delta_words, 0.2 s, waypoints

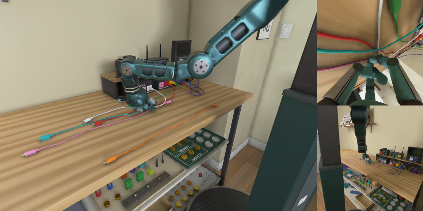R -34 361 745, 49 70 51, 50 -71 50, 12, tips 0 29 106, 6 4 149, -5 3 148. Base. Camera 370, 0 42 91, 100 -1 0

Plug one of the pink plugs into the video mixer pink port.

R left 7 down 4 near 27 ccw 3 close 3t500500500i488492491m509495495 B500500500
